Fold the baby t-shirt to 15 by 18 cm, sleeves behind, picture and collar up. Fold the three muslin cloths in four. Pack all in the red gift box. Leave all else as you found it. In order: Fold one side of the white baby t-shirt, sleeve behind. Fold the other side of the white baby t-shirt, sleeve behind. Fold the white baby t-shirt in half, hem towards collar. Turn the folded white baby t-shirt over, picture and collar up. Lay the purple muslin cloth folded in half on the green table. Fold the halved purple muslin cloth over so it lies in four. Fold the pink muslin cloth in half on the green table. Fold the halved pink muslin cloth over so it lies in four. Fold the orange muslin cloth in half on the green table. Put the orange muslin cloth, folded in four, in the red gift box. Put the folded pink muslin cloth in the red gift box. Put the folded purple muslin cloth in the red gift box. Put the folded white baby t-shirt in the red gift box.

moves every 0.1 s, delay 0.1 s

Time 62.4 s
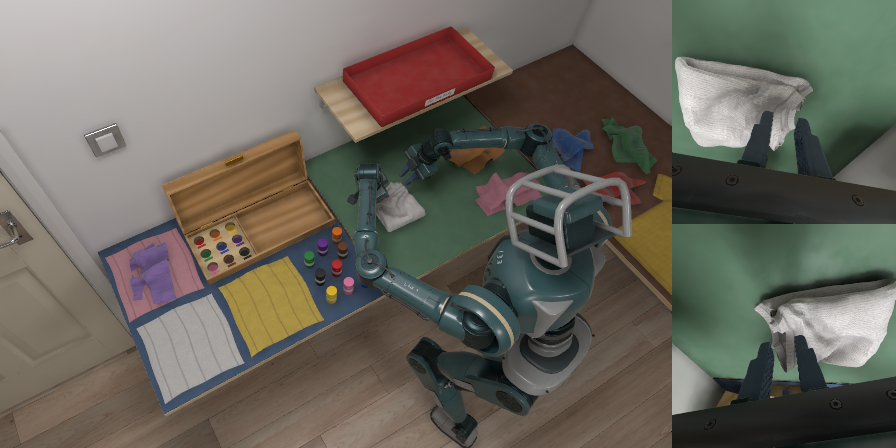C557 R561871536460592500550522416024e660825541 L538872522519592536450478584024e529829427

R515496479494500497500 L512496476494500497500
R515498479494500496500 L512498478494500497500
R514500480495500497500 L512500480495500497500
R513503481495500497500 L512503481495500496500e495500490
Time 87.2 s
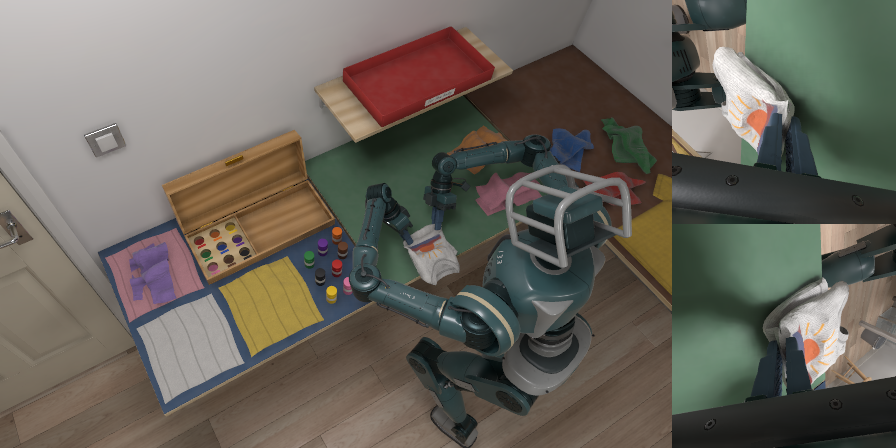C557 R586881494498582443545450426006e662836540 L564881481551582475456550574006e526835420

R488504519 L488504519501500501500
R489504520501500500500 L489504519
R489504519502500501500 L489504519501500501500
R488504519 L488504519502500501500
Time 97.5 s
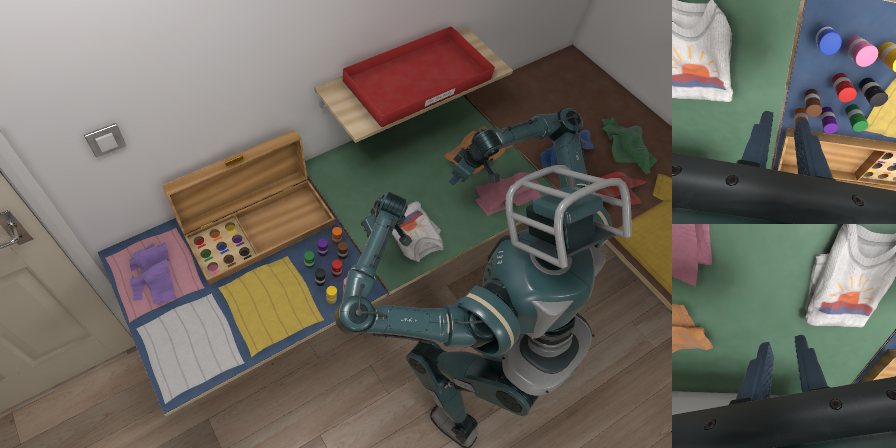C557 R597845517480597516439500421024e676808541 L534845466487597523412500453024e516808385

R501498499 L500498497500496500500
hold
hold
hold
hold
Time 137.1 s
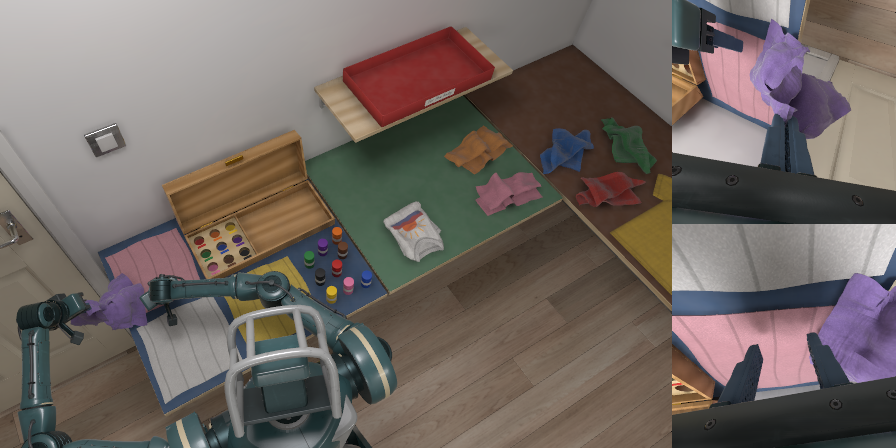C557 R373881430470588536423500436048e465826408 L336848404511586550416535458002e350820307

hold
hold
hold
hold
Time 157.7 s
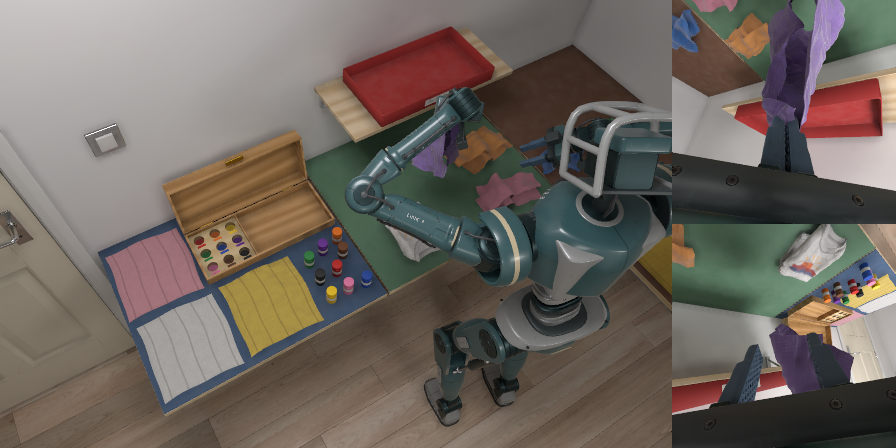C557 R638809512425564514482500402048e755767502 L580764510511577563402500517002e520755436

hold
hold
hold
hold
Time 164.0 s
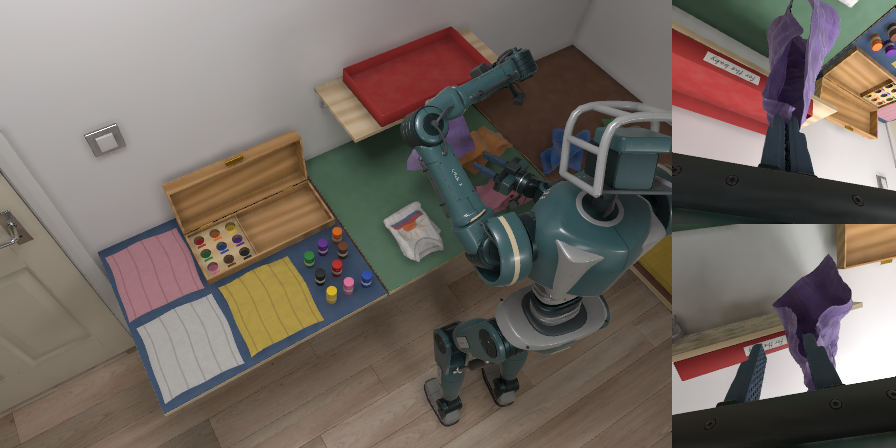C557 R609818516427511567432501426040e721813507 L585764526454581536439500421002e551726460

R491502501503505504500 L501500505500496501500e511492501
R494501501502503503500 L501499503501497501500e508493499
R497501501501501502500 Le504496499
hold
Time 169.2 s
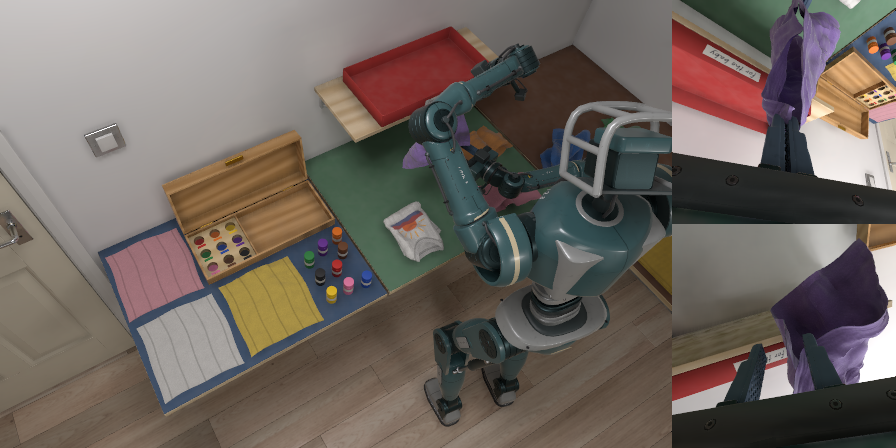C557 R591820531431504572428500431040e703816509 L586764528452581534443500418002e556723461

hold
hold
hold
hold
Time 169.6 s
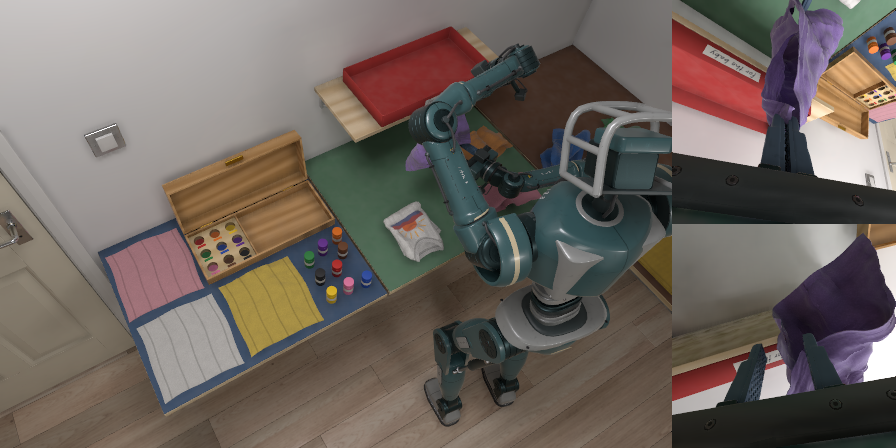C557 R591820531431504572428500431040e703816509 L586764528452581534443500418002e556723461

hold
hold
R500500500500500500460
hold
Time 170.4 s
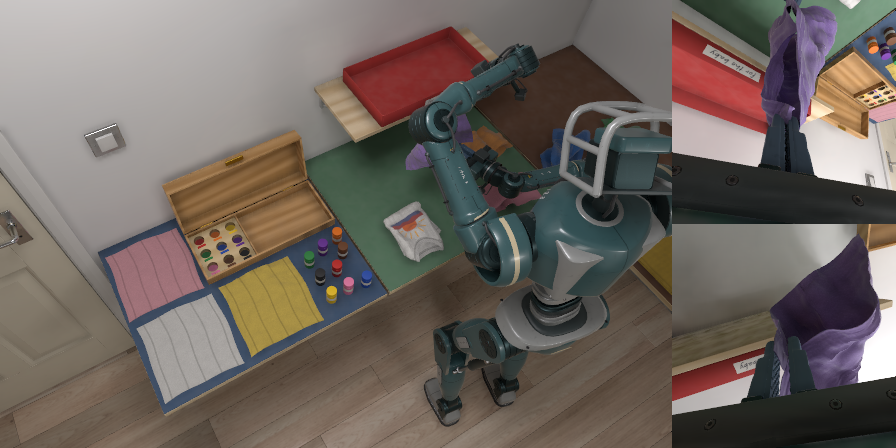C557 R591820531431504572428500431006e703816509 L586764528452581534443500418002e556723461

hold
hold
hold
hold
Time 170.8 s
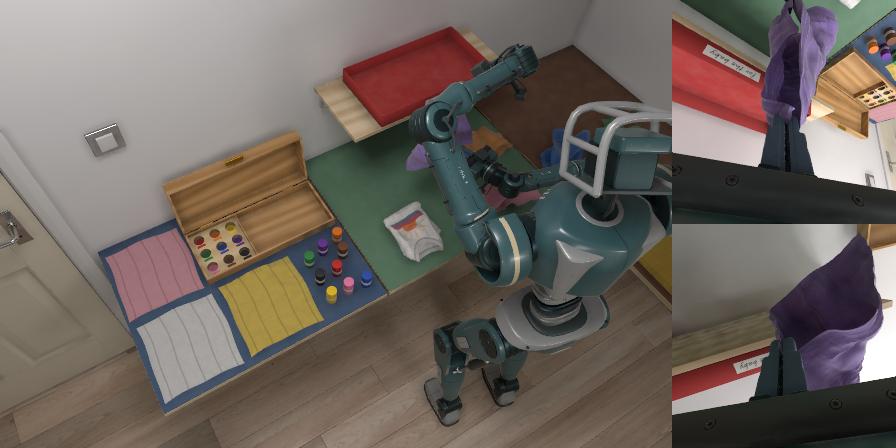C557 R591820531431504572428500431002e703816509 L586764528452581534443500418002e556723461

hold
hold
hold
hold
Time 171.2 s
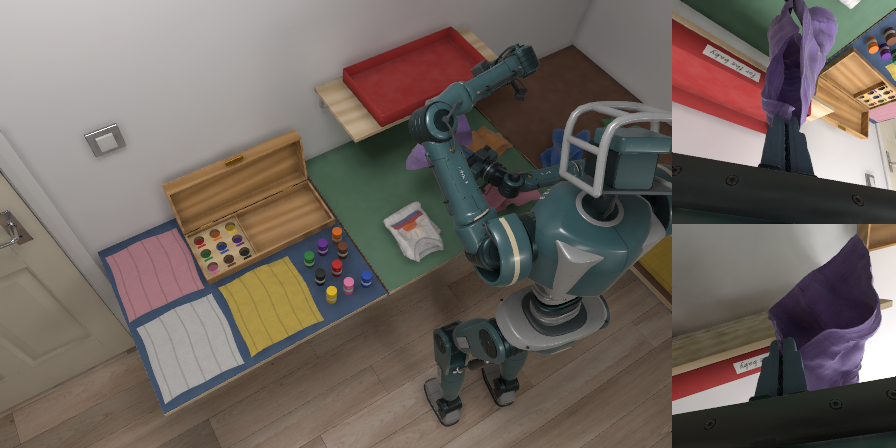C557 R591820531431504572428500431002e703816509 L586764528452581534443500418002e556723461

hold
hold
hold
hold
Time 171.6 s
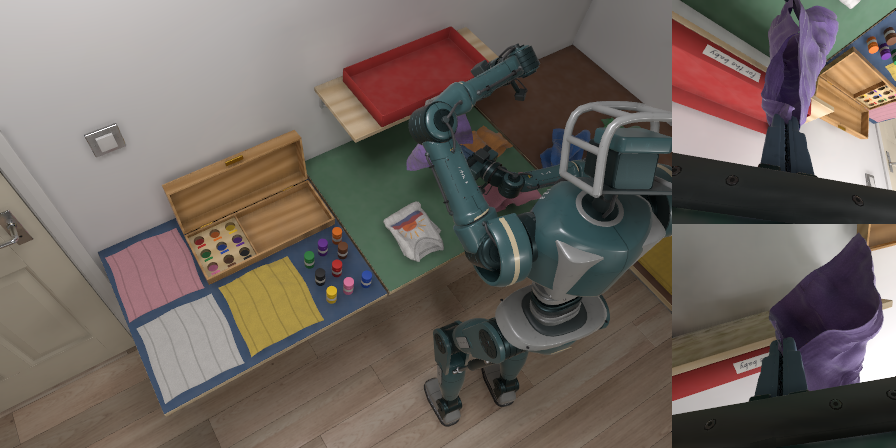C557 R591820531431504572428500431002e703816509 L586764528452581534443500418002e556723461

hold
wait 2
R502499498499500499500 L500500501499502499500
R504498496498500498500 L500500502499506498500
R506497494497501496500 L500501503498510498500
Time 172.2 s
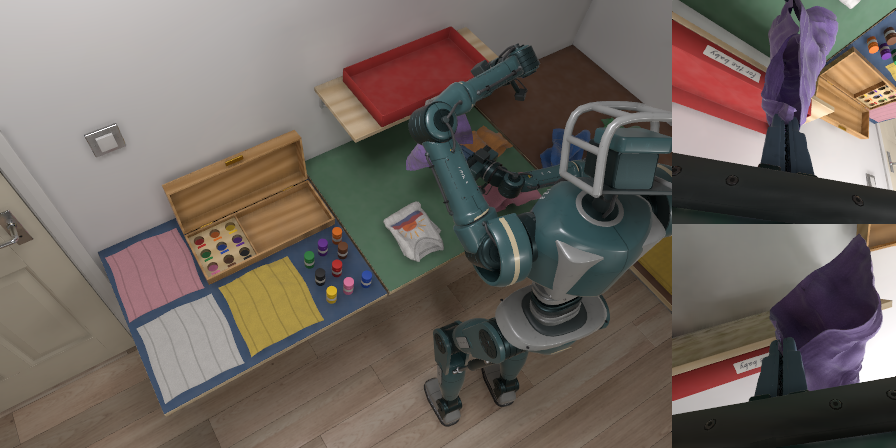C557 R591820531431504572428500430002e703816509 L586764528452581534442500418002e555723461

R506496492496501496500e501494505 L499501503498512498500
R507495491495501496500 L500501503498512498500
R507495491495500495500 L500501503498513498500
R507495491495500495500 L500502504498513498500
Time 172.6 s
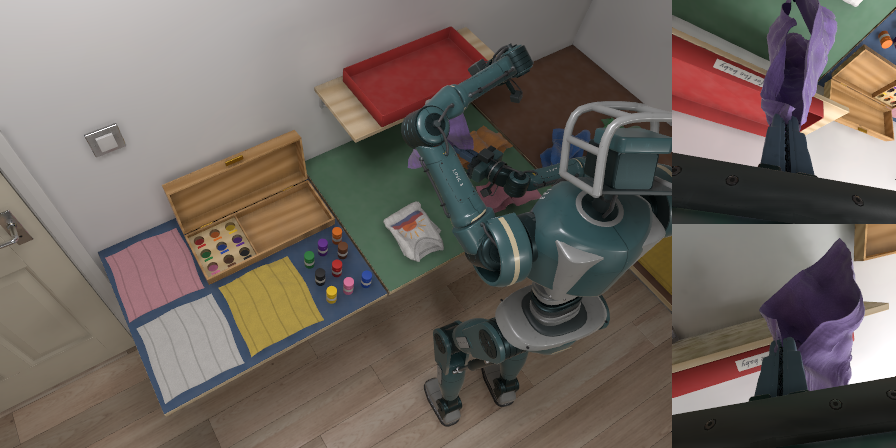C557 R594818528432512572427500431002e704814510 L586765529461583539430500429002e551725459

R507495491495501495500 L499502504498513498500
R507495491495501495500 L499502503498513499500
R507495491495500495500 L500502503498513499500
R506495491495500494500 L500502504498512498500e492504496
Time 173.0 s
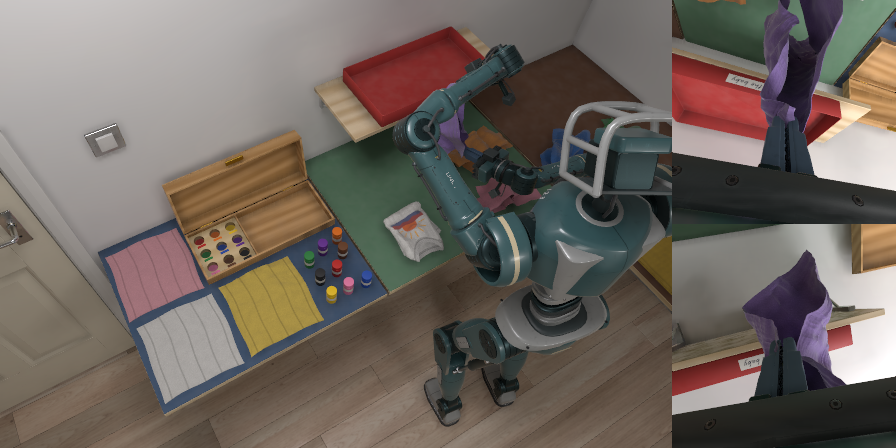C557 R597816523433523571427500432002e704812512 L586765531471585543417500444002e546728458

R506495491495501494500 L500502504498512498500
R506494491494501495500 L500502503498513499500
R506495490494500495500 L499502503498513499500
R506495490494500494500 L500502504498513498500
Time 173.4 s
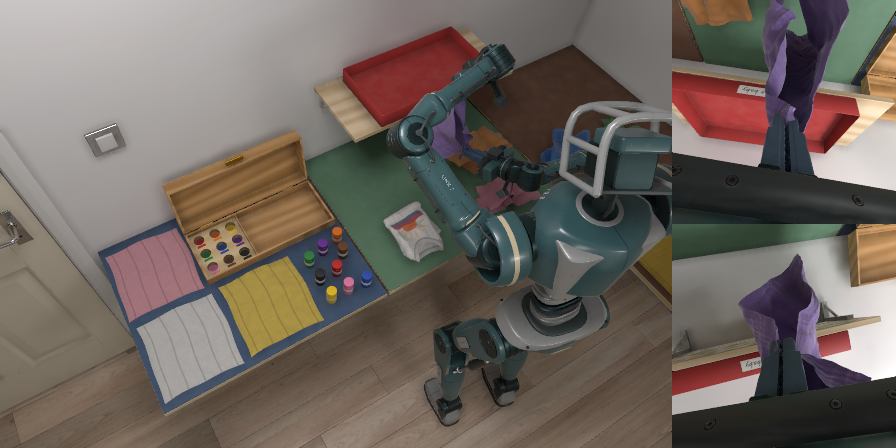C557 R600814519436534569427500432002e702810513 L586766532480587545408500460002e543730456

R506494491494500494500 L500503504498512498500
R506494491494500494500 L500504504498512499500
R506495490494500494500 L500504504498512500500
R506495490494500493500e490492504 L500504504498513502500
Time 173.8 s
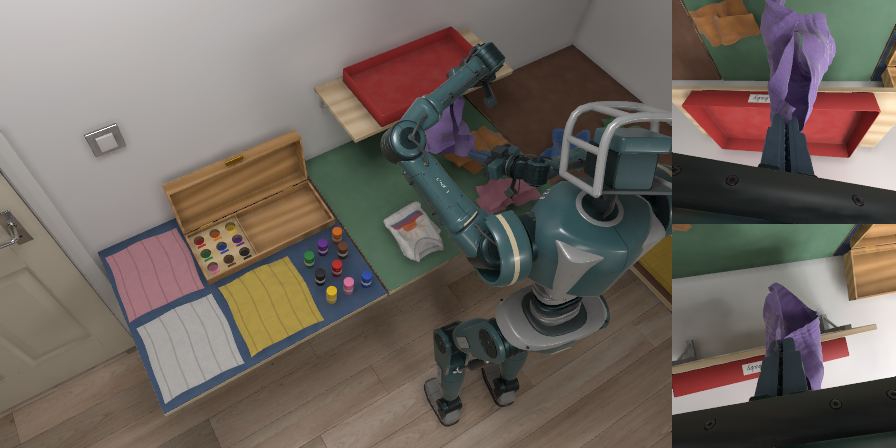C557 R602811515439546565427500432002e699808514 L586767534491589545402501478002e540734456

R506494490494500493500e489491504 L499505504497513502500
R506494489493500493500e488493503 L500506504497512502500
R506494489493500493500 L500507504498512503500
R506494490493500493500 L500506504498512504500
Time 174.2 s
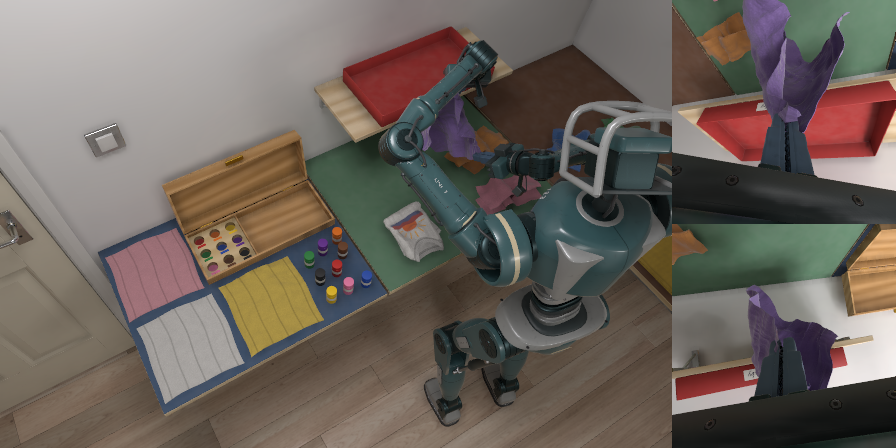C557 R605809510444558560427501431002e695805516 L585770535496590543400498496002e539736457

R505494490493500493500 L500506504497513505500
R505494490493501493500e486487504 L500508503497513505500
R505494491493501493500e489480507 L500508503498512505500
R504494491493500493500e492477508 L500507503498512504500
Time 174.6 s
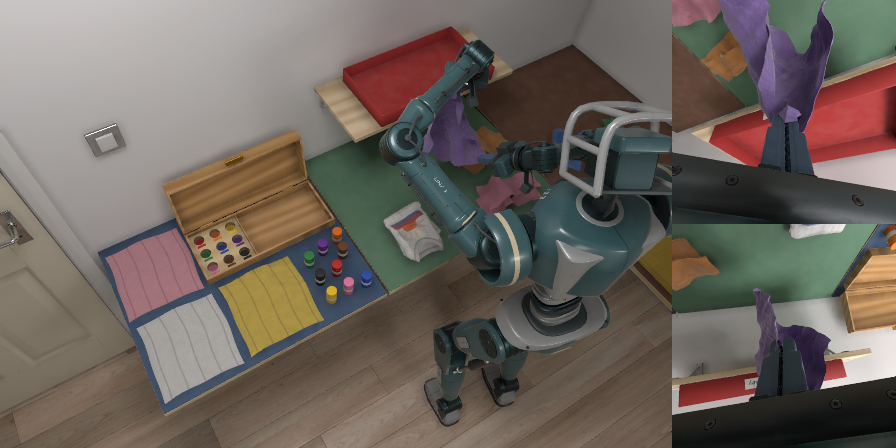C557 R607806506451569553427501432002e689802517 L585773537498592540402491515002e540739459

R504494491493500493500e493477508 L500507503497512504500
R504493492493500493500e493476507 L499508503497512505500
R504493493493500493500e495478506 L499508503497512505500
R503493494493500494500e495481504 L499507502497512504500
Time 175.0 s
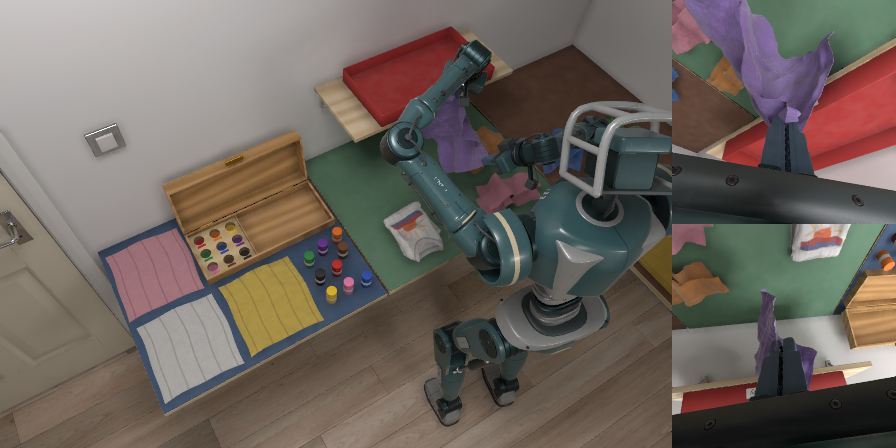C557 R609803502458579545427501432002e686792520 L585776538498593537407485533002e541740461

R503494494493501494500e495485503 L499507502498513504500
R503493494493501494500e494486502 L499507502498512504500
R502493494493500493500e493486501 L499506502497512504500
R502493495493500493500e494486501 L499507501497512505500
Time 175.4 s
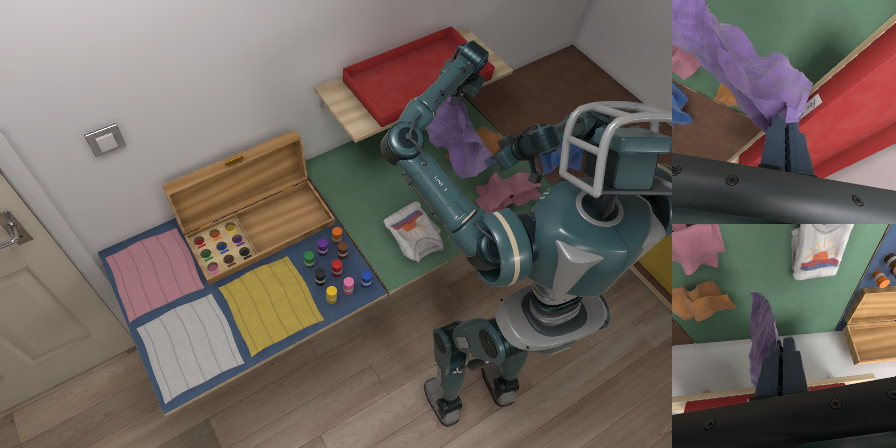C557 R610800499466586537427500432002e683784521 L585779539499594534415481550002e541742462

R502493495493501494500e494485500 L499507501497512505500
R502493495493501494500e496487501 L499507501497512505500
R502492496494501494500e495485500 L499507502498512504500
R502492496494501494500e495487500 L499508502498512504500
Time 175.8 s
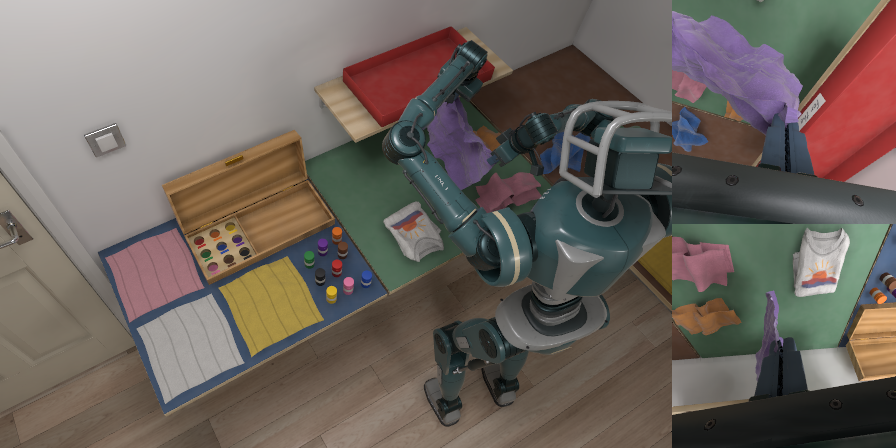C557 R611797497474593527426500433002e681778521 L584782540498595530427478565002e542743464

R501492496493501494500e496486500 L499508501498512505500
R501493496493501494500e497487500 L499508501497512505500
R501492497494501494500e497485500 L499506502497511505500
R501494497495501495500e498488500 L499505501498509504500
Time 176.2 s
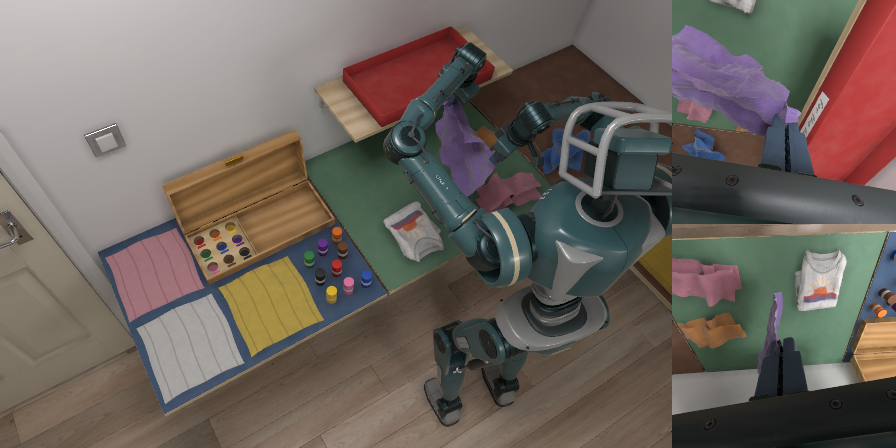C557 R612794495483597518425500434002e679772521 L584785541496596528441476577002e543744465

R500496498497501497500e499491499 L500504500499506503500
R500498499498500498500e500494500 L500502500
R500499500499500499500 L500501500500501501500
hold
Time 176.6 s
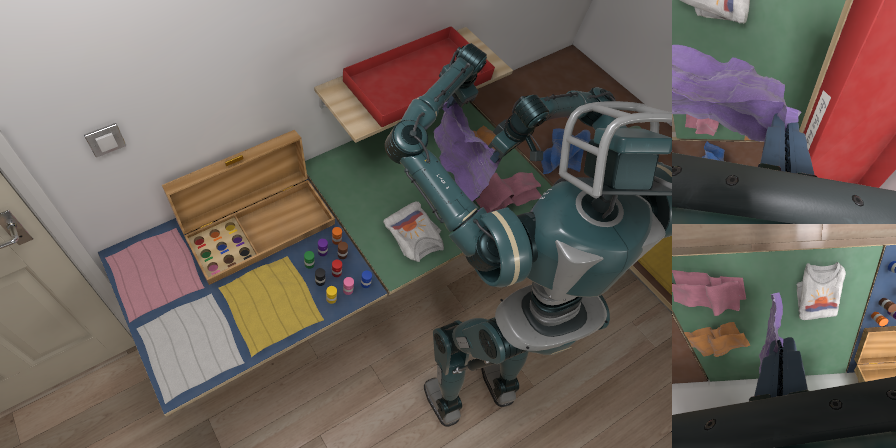C557 R612792494489598513425500434002e678768521 L584787541494596526450475583002e544745466

hold
hold
hold
hold
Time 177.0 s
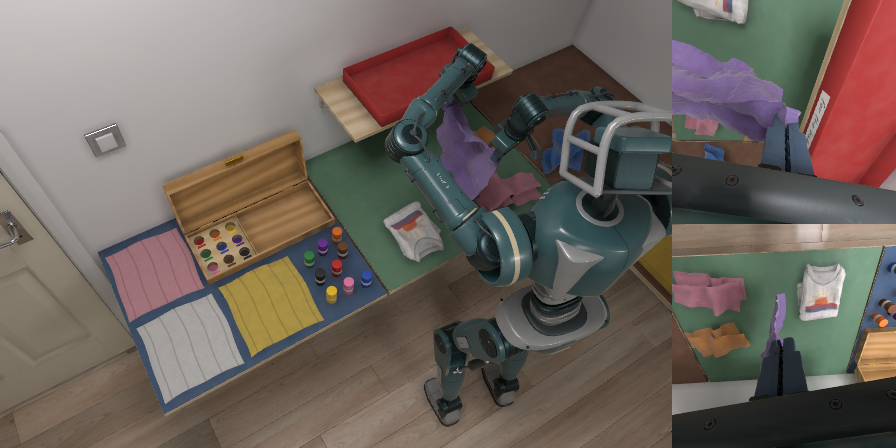C557 R612791494489599513425500434002e678768521 L584787541494596526450474583002e544744466

hold
hold
hold
hold
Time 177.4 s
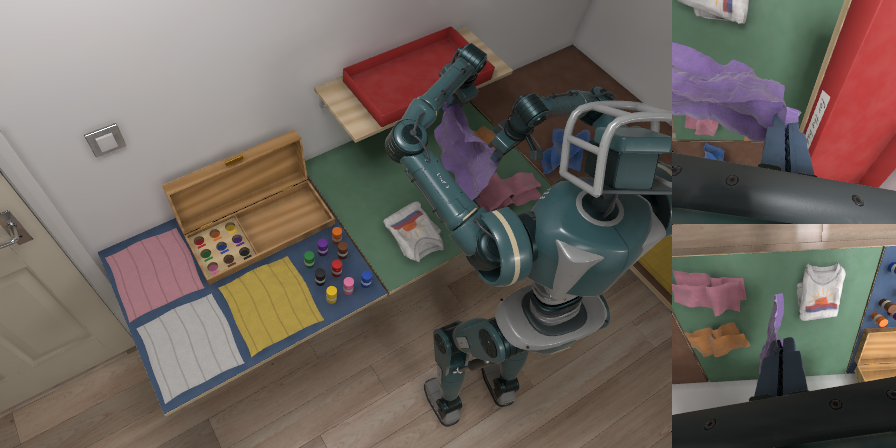C557 R612791494489599513425500434002e678768521 L584787541494596526450474583002e544744466

hold
hold
hold
hold
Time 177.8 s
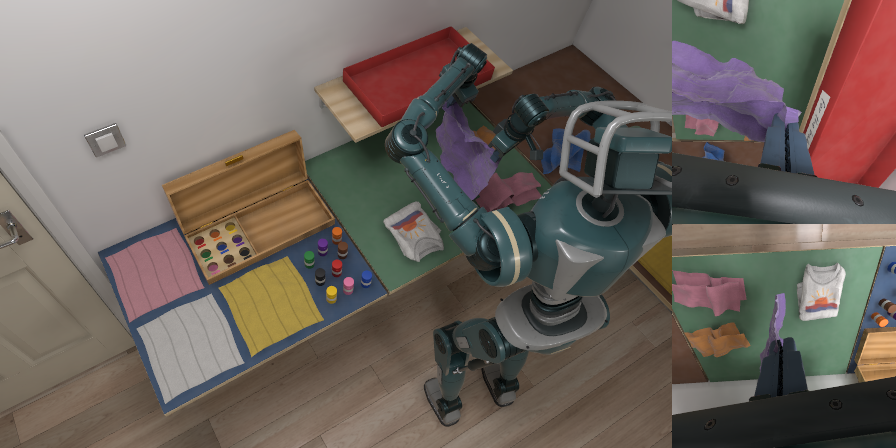C557 R612791494489599513425500434002e678768521 L584787541494596526450474583002e544744466

hold
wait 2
R500501500 L500501500
R500506500e501506500 L500506500e501504499
R500513500e501514500 L500513500e501512499
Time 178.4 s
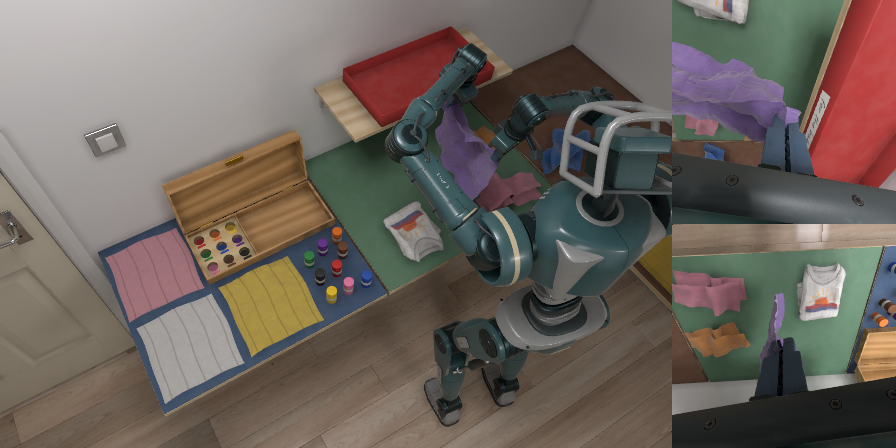C557 R612792494489599513425500434002e678768521 L584787541494596526450474583002e544744466

R500520500e500521500 L500520500e500520500
R500525500e501524500 L500525500e499523500
R500529500e502526501 L500528500e499525500
R500526501e501525500 L500526500e499524500
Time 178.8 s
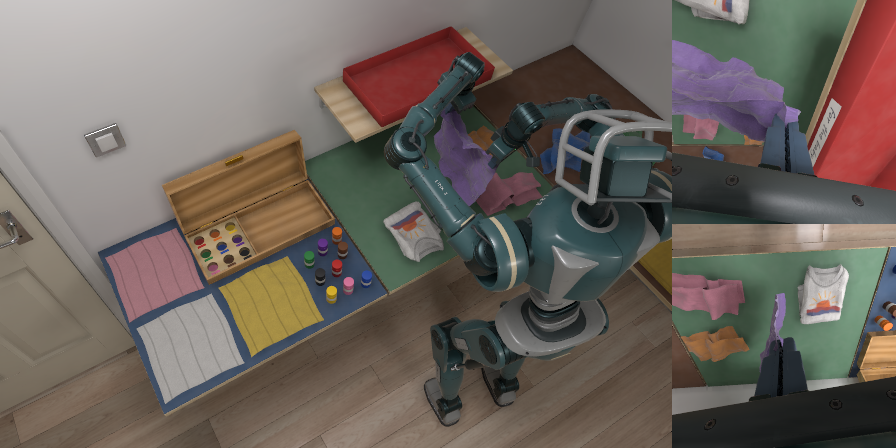C557 R612800494489599513425500434002e679776521 L584795541494596526450474583002e544752466

R500521500e500521500 L500521500e500521500
R500520500e500520500 L500520500e500521500
R500520500e500521500 L500521500e500521500
R500520500e500521500 L500520500e500521500
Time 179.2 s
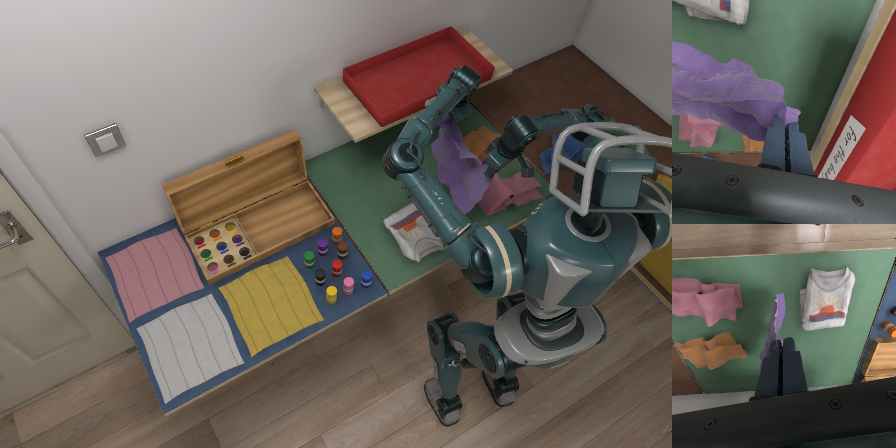C557 R612810494489599513425500434002e679786521 L584805541494596526450474583002e544762466

R500516500e499518500 L500516500e501519500
R500508500e499511500 L500508500e501512500
Le501504500
hold
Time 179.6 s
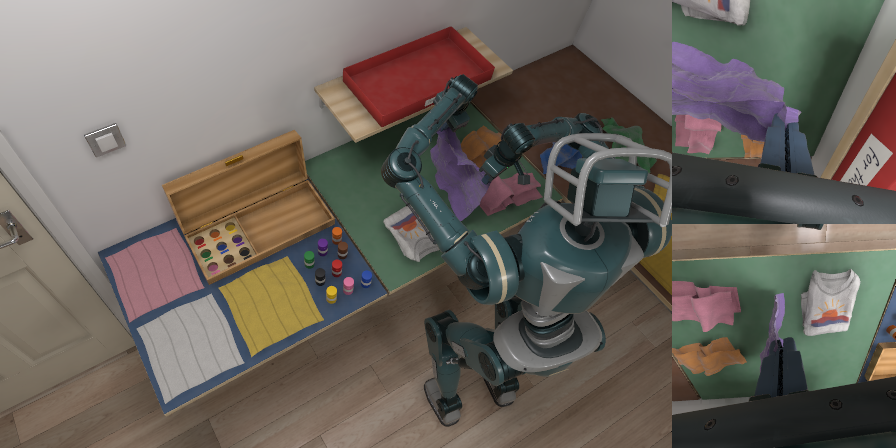C557 R612817494489599513425500434002e678793521 L584812541494596526450475583002e544769466

hold
hold
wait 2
R499503498e500498500 L498503499
R497505496e500496500 L496507497
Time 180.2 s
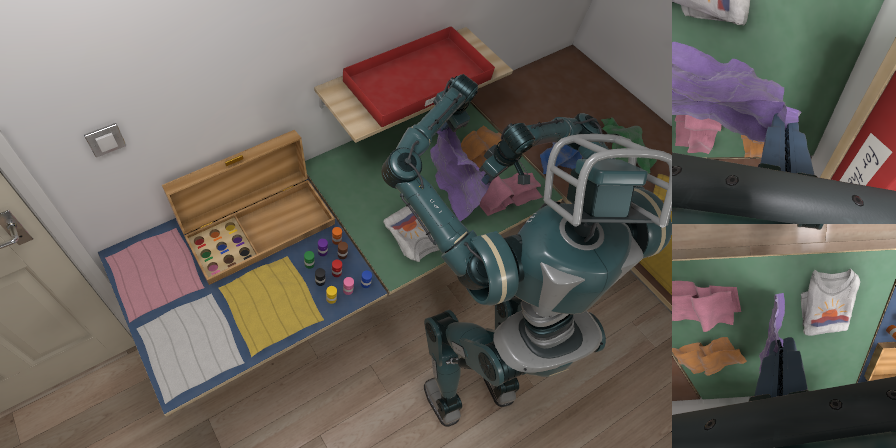C557 R612816494489599513425500434002e678793521 L584812541494596526450474583002e544769466

R495507495e498494499 L494511495
R493509493e497495499 L492513494
R492510493e497494499 L492513494
R492510493e495495498 L492513493
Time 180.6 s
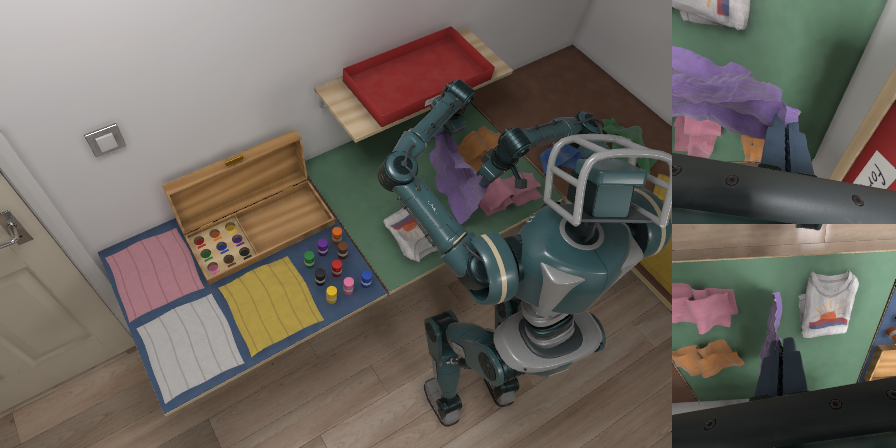C557 R610819492489599513425500434002e678791521 L582816539494596526450474583002e541771464

R493510493e495496498 L492513494
R493510493e495496498 L492512494
R493510493e496493498 L492513493
R493509493e494494497 L492513493
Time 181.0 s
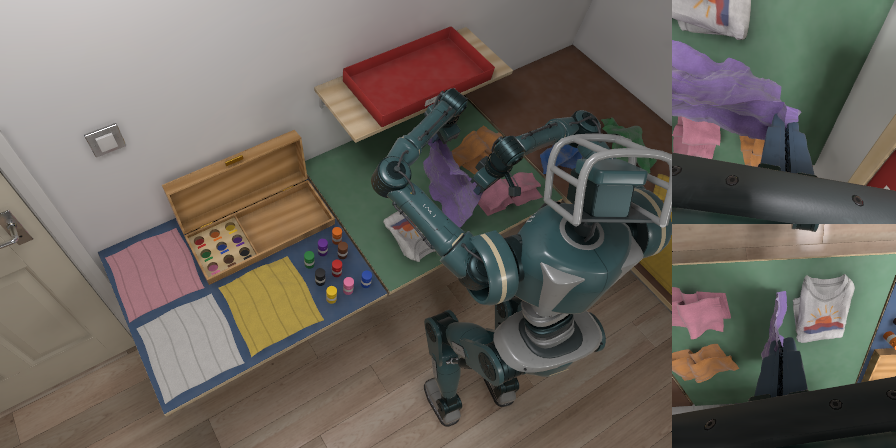C557 R606824489489598513425500434002e675789520 L578821537494596526450474583002e537773462

R494507494e496494498 L494510495
R496505496e497493498 L496507497
hold
R499501500
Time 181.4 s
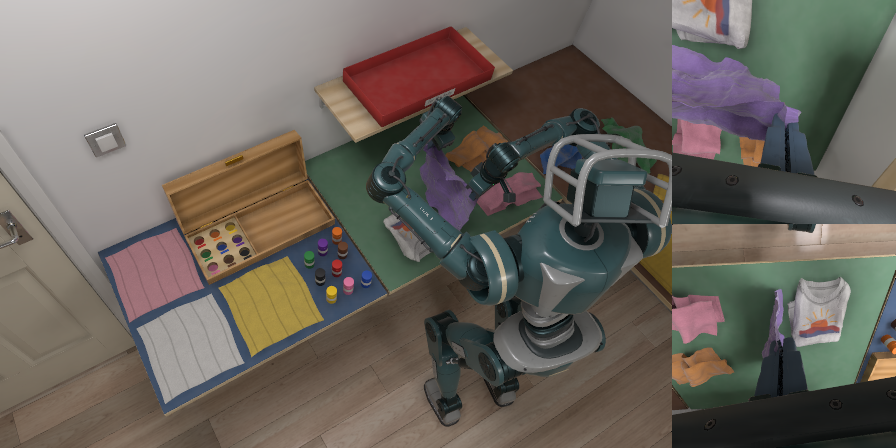C557 R604827487489598513425500434002e674786519 L575826535494596526450474583002e535776459

L500500500
R500500500
hold
hold
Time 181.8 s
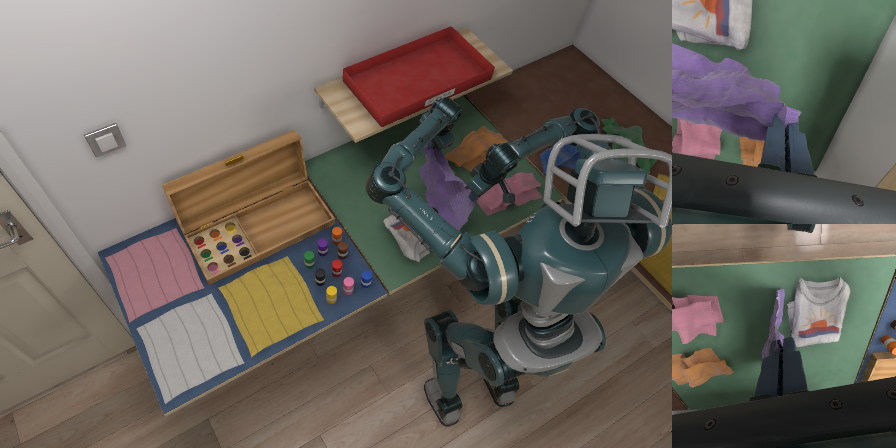C557 R604827487489598513425500434002e673786519 L575826534494596526450474583002e535776459

hold
hold
hold
hold
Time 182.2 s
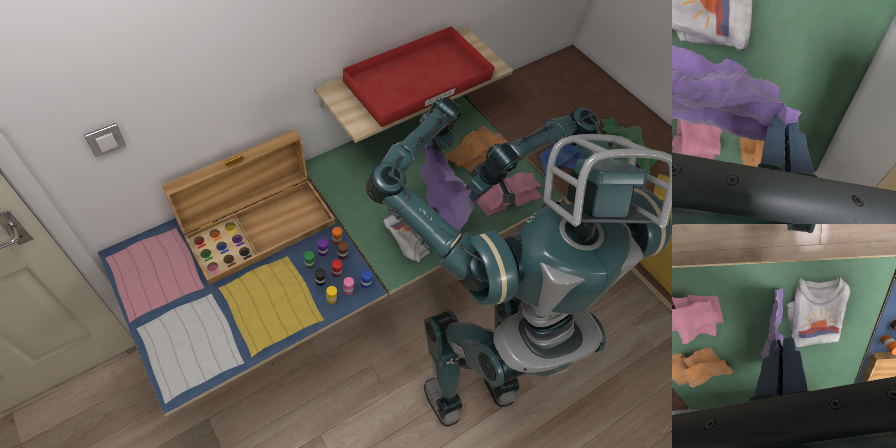C557 R604827487489598513425500434002e673786519 L575826534494596526450474583002e535776459

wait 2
R501505500 L501505500
R502511501 L502510501
R503514502 L503514502499500501500
R506515504 L506515504
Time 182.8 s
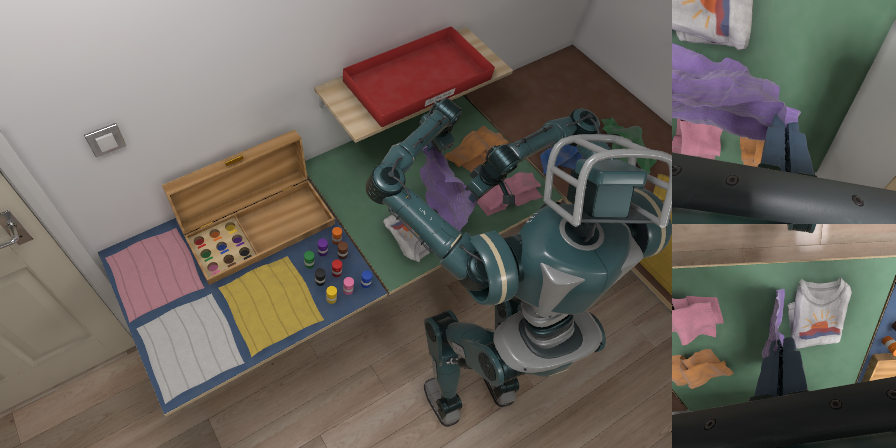C557 R604829487489598513425500434002e674787519 L576828534494596526450474583002e535777460

R511513506499500502500 L510514507499500501500
R514511508498500503500 L513511508499500502500
R515510509498500503500 L515510509
R516509509 L516509510500500502500
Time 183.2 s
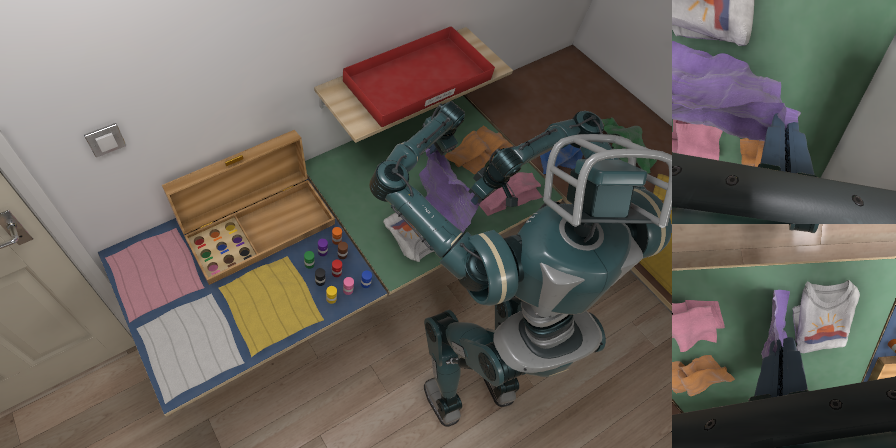C557 R608835489486598512425497434002e680791522 L579834537492597525451475583002e538779464

R516509509499501501500 L515508510e516500515
R515509509499501502500 L515508509499499501500e516500514
R515509509499500502500 L515508509499499501500e516503514
R514509509 L515510509499500501500e516504513
